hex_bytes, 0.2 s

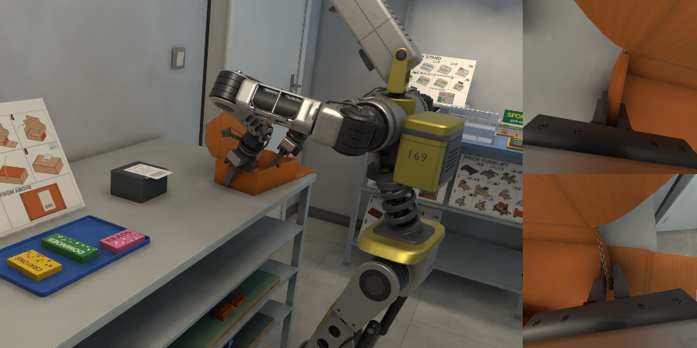R 94 515 1695, -47 87 14, 29 0 96, 12. L -49 518 1488, -37 89 27, 58 0 81, 9. Base. Camera 540, 3 31 95, 100 -10 0

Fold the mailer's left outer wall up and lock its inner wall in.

83D79272F73A6109A9D79800800800800800800FFF800800800
